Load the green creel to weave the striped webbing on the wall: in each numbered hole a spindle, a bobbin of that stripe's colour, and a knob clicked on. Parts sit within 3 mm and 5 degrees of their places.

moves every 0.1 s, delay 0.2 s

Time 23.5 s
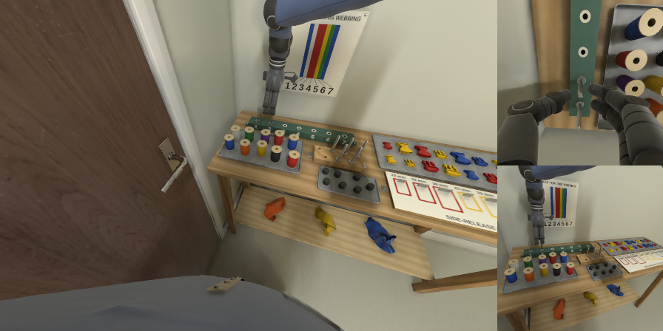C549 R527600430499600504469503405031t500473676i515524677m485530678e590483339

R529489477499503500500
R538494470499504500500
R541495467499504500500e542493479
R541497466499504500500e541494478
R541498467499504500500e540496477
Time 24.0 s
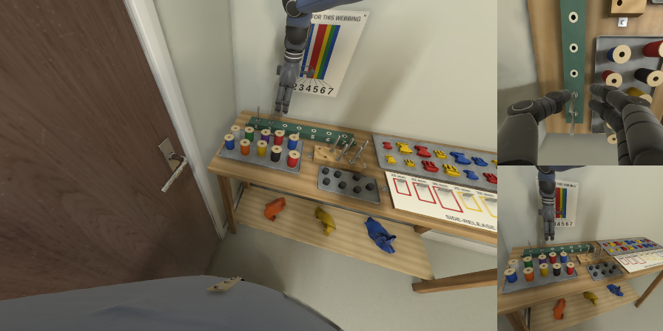C549 R541593419499600503465503406030t500473676i515525678m485526678e602476331

R541499467498504499500
R541499467498504499500
R541500467499504500500
R542500467499505500500e538500471
R542500466498505500500
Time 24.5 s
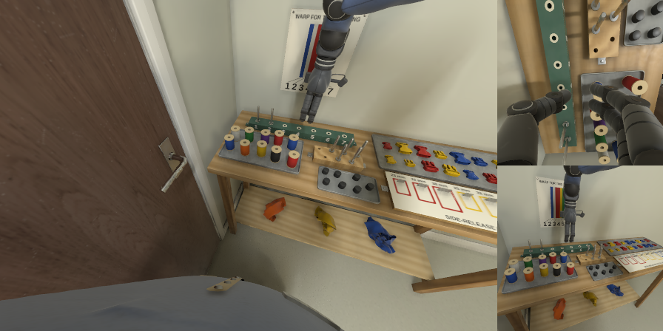C549 R564593402500600502458502409030t500473676i515525678m485526678e625473317

R539501467498504499500
R534503472499503499500
R527504478499503499500e521504481
R515503487
hold
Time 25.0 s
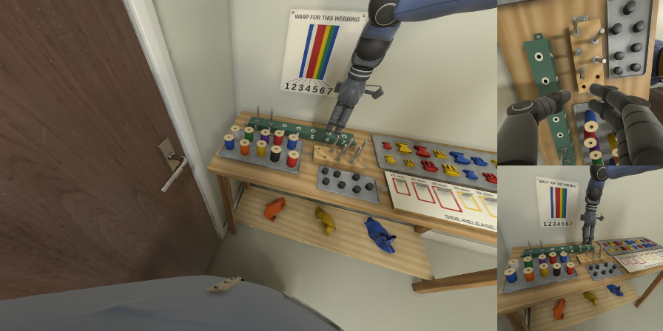C549 R584595386500600501451501413030t500473676i515525678m485526678e644474301

hold
hold
R499512500t500504500i500496500m500496500
R499525500t500504499i500496499m500496499
R499529500t500517494i500486496m500486496
